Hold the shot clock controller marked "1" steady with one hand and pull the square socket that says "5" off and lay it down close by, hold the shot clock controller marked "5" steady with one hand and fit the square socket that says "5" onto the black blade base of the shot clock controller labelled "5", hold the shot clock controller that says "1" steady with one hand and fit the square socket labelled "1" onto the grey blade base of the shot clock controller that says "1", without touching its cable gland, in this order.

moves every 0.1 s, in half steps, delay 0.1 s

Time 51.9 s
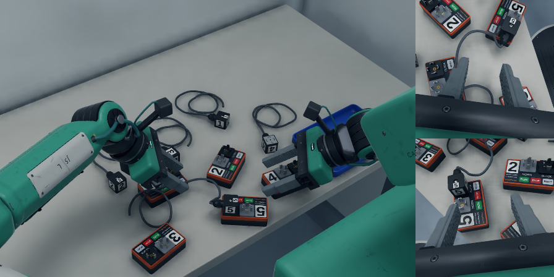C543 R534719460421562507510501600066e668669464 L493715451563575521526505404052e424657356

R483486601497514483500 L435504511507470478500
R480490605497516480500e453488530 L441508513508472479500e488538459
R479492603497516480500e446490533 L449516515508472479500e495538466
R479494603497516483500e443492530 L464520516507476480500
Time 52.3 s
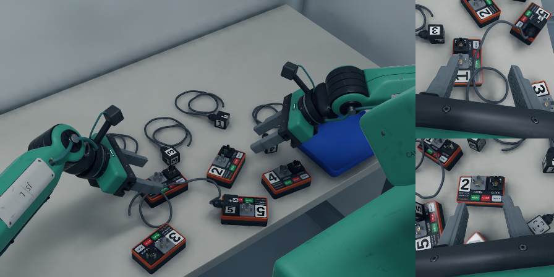C543 R530716483431571513520502598045e661665469 L479717454568562539548503412064e420665344

R477500602497516483500 L481520513506480485500
R473510597499516482500 L491516508504486491500
R470524585497514483500 L499510502502492494500
R471532563498512486500 L502504501
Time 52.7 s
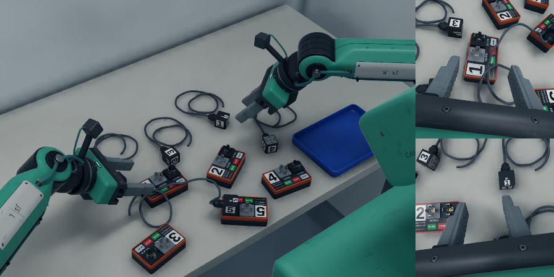C543 R525718505443580518532501595045e648665476 L475721457568554550559500419064e420672340

R475534541499512487500 L503500500
R482528521502508491500
R490516507501504496500
R497506500
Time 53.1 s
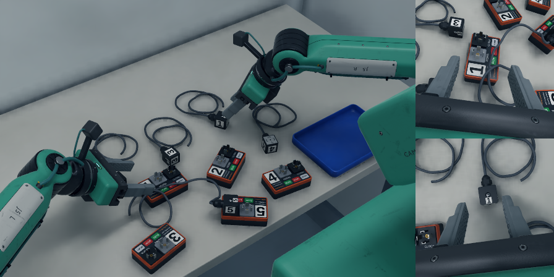C543 R520725514451585520538500593045e636667479 L475722457568553550560500420064e420673340

hold
hold
hold
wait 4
R499502502 L504502501
